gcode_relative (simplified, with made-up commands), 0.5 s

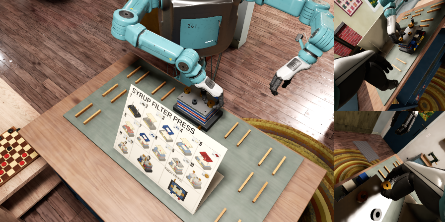R 599 -31 130, 1 0 -100, 56 83 0, 24, tips 16 27 124, 24 66 125, 6 65 126. L 620 219 210, 0 0 -100, -41 91 0, 34, tips 15 -22 124, 21 -71 125, 4 -71 125. Base. Camera 1297 -248 1012, -61 3 -79, 10 99 -3

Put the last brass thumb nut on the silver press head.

T1 G91 G1 X0.2 Y-0.4 Z0.2 A-0.4 B-0.1 C-32.1 S8.6
T2 G91 G1 X0.0 Y0.0 Z0.0 A0.0 B0.0 C0.0 S34.0
